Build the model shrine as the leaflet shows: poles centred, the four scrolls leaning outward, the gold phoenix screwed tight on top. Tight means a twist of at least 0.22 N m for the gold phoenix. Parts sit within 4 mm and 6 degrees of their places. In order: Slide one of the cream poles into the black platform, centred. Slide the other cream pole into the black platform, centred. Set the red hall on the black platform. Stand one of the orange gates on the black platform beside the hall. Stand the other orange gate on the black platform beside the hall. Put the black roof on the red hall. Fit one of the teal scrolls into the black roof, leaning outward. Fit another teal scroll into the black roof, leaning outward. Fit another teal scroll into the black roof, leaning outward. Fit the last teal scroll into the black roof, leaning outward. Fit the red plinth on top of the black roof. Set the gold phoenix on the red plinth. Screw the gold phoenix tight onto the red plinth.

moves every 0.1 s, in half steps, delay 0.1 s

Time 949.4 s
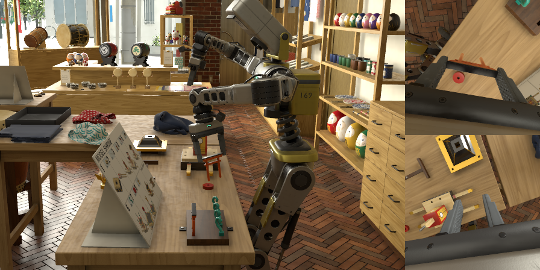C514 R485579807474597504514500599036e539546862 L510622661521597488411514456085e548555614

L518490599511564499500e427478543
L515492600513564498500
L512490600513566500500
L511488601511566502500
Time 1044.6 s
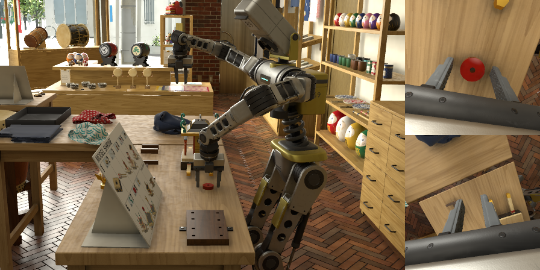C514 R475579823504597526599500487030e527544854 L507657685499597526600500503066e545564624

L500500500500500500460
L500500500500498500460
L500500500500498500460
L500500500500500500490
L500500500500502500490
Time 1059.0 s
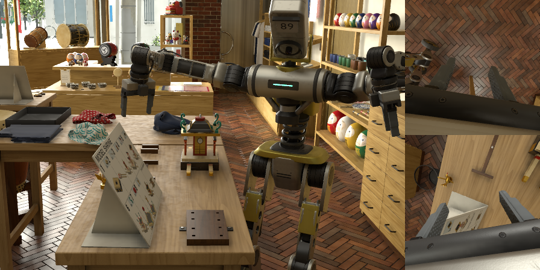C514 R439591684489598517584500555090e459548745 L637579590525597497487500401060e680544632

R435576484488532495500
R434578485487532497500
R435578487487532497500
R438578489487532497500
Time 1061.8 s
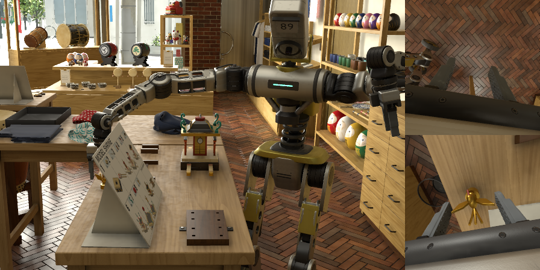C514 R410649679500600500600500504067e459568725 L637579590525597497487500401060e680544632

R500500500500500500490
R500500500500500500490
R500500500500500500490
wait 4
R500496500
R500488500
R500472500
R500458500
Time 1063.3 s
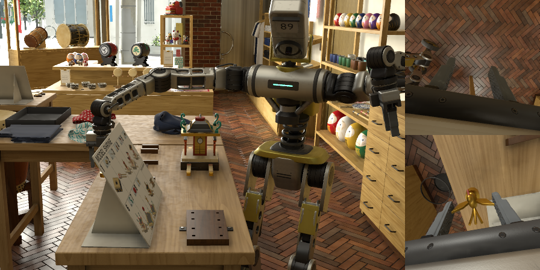C514 R410636679500600500600500504067e458562730 L637579590525597497487500401060e680544632

R500486500
R500494500
hold
hold
B499500499
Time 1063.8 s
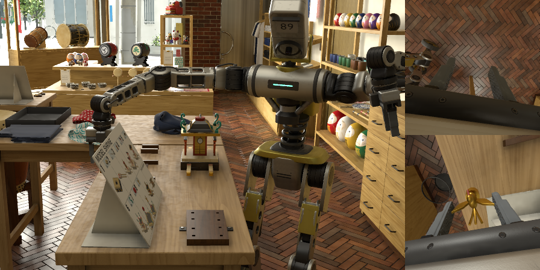C514 R410634679500600500600500504067e458562730 L637579590525597497487500401060e680544632

B495500492
B488500479
L499498502 B479501465
R500500506 B471501451
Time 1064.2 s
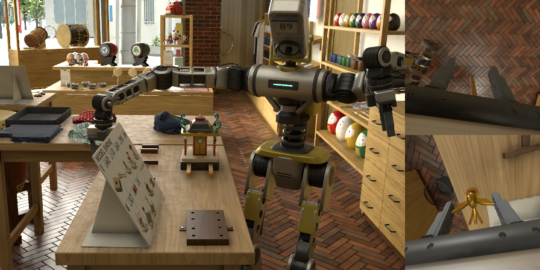C514 R410634693500600500600500499067e461562741 L631580591525597496481500402060e677544631

R500498506 B465502440
R499498504499502502500 L499500502 B460502433
B457503428
R502498501 B456503426
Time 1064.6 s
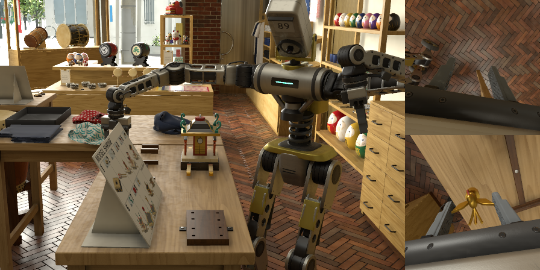C514 R415634735500600500598500481067e471562770 L616579598524597492465500406060e669544629

B458503428
B461503434
B466502442
R500500497 B472501452
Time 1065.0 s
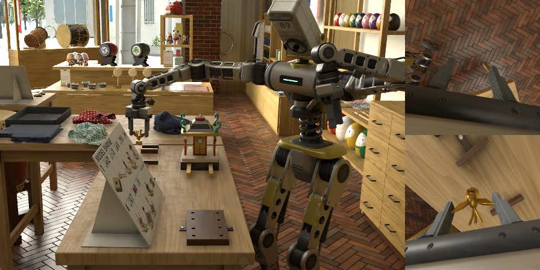C514 R434634790499600500591501459067e500561816 L598579611521597486445500416060e656544629

B480501465
R498500496 L501500498 B489501480
hold
R498500493 L501502496
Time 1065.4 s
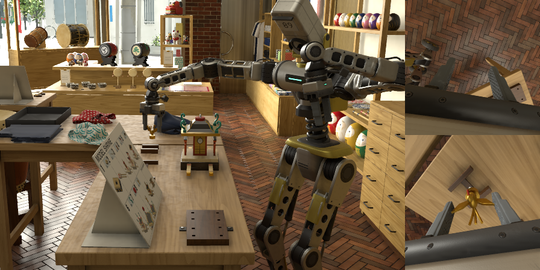C514 R442634805499600500588501453067e509561826 L594579615520597485439500421060e652544630

hold
hold
hold
R501482498500492500500
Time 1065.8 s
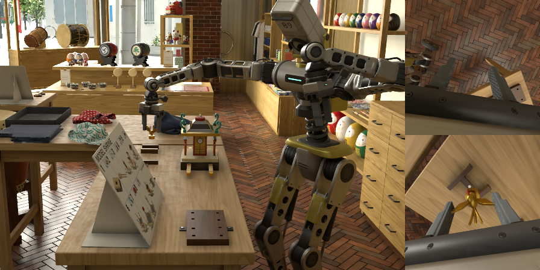C514 R442634804499600500588501453067e509562826 L594579615520597485439500420060e652544630

R504462495500482500500
R516432485500464500500
R526412472500448500500
R535406462500436500500
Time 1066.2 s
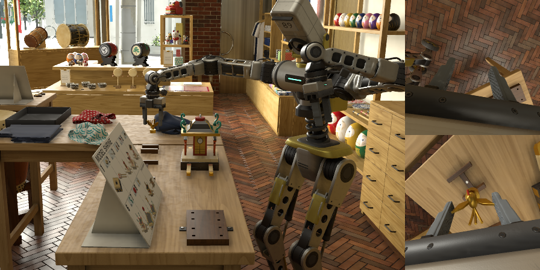C514 R444624802499600500596501471067e510559828 L594579615520597485439500420060e652544630

R543416456501432498500
R549426452501430498500
R550434451500430497500
R547438451498430499500
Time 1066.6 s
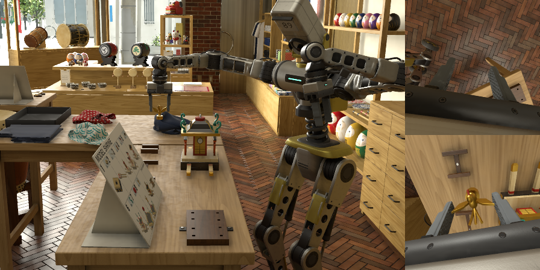C514 R455604791499600500596501528067e513552833 L594579615520597485439500420060e652544630

R547444451500430500500e504480501
R549448452500430500500e503476497
R552454452500430497500
R556460450501430498500
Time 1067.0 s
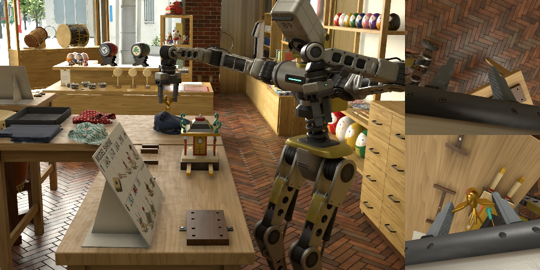C514 R464594782499600500574501568067e514549833 L594579615520597485439500420060e652544630

R558464447500430500500
R564468444500432500500
R569470444498432499500
R573474439500430500500
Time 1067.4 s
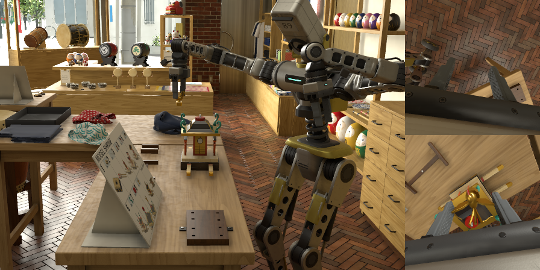C514 R479586769500600500524500597067e514546831 L594579615520597485439500420060e652544630

R576480436501432498500
R573500439501438498500e489484472
R564520447498446499500
R541530467498462499500
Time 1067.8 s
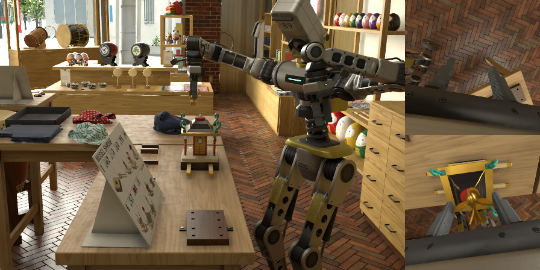C514 R492585758500600500482500598067e512544827 L594579615520597485439500420060e652544630

R517530486498478499500
R504520495500490500500
hold
hold
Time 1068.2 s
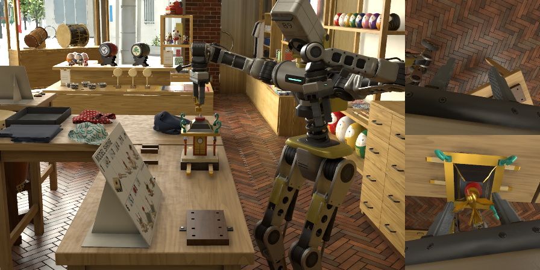C514 R496590755500600500467500595067e510545825 L594579615520597485439500420060e652544630

hold
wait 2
R497500500
hold
hold
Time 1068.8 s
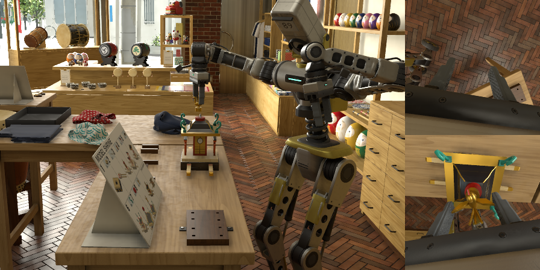C514 R496590755500600500468500595067e510545825 L594579615520597485439500420060e652544630

hold
R503500500
R506502500
R509504502
R507506504
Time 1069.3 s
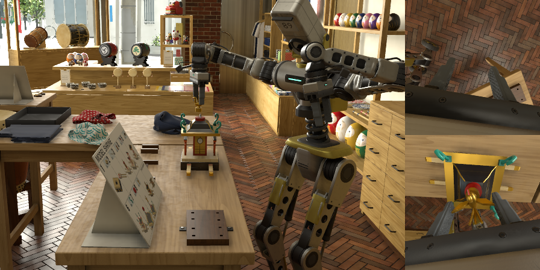C514 R497590755500600500468500595067e510545825 L594579615520597485439500420060e652544630

R507506504
R509506502
R507506501
R503508500
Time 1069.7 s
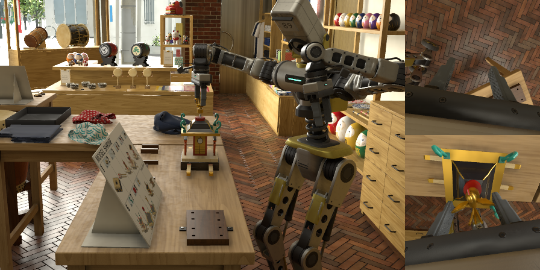C514 R499592755500600500468500595067e511546826 L594579615520597485439500420060e652544630

R500508500
R499508502
R500510500
R500510500
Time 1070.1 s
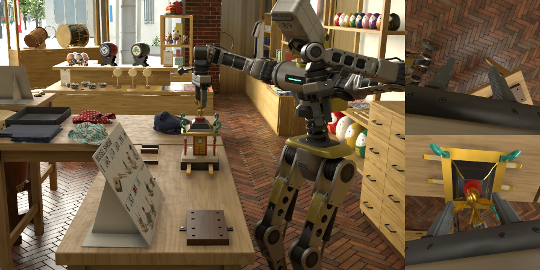C514 R499594755500600500468500595067e511546826 L594579615520597485439500420060e652544630

R500508500
R500508500
R500508500
hold
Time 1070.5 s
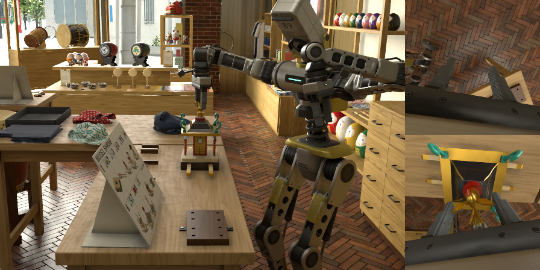C514 R499596755500600500468500595067e511547826 L594579615520597485439500420060e652544630

hold
hold
hold
R500502500500528500500
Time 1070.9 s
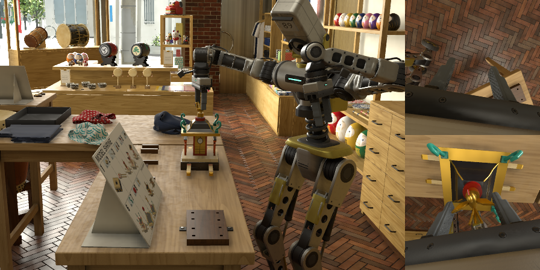C514 R499596755500600500468500595067e511547826 L594579615520597485439500420060e652544630

R500502500500562500500e502494501
R500502500500588500500
R500502500500604500500
R500502500500612500500e503492503
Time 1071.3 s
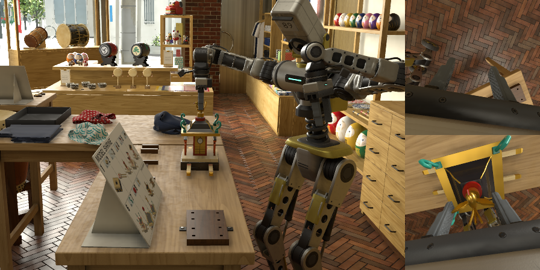C514 R499596755500600500506500600067e511546826 L594579615520597485439500420060e652544630

R500502500499614502500
R500502500500612500500
R500502500500612500500
R500502500500614500500e503488500
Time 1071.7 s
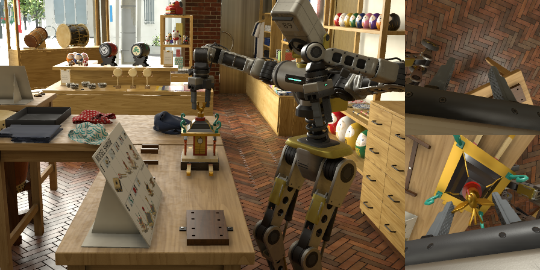C514 R498596755500600500583500555067e511545826 L594579615520597485439500420060e652544630

R500502500500614500500
R500502500500612500500
R500502500500612500500
R500502500500614500500
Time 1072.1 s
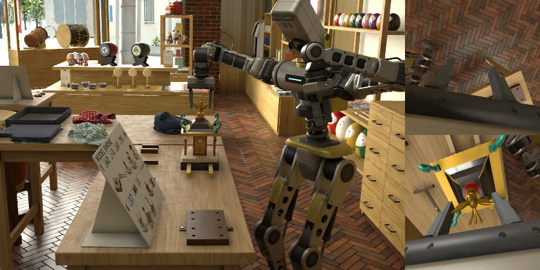C514 R499596755500600500597500475067e512543826 L594579615520597485439500420060e652544630

R500502500500614500500e503490500
R500502500500612500500
R500502500500610500500
R500502500500598500500
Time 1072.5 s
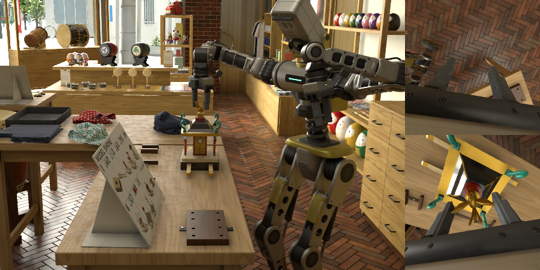C514 R499596755500600500547500412067e512542826 L594579615520597485439500420060e652544630

R500502500500578500500e503490497
R500502500500544500500
R500502500500516500517
hold
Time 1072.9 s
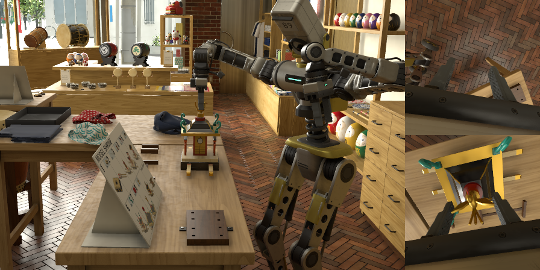C514 R499596755500600500502500400067e512540826 L594579615520597485439500420060e652544630

hold
hold
R500498500500494500500
R500500500500470500500
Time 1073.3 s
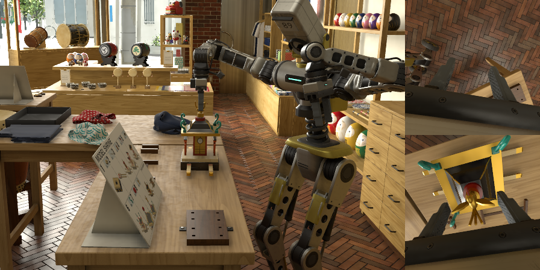C514 R499596755500600500502500400084e512541826 L594579615520597485439500420060e652544630

R500500500500442500500
R500500500500416500500
R500500500500400500500
R500500500500394500500e498502499
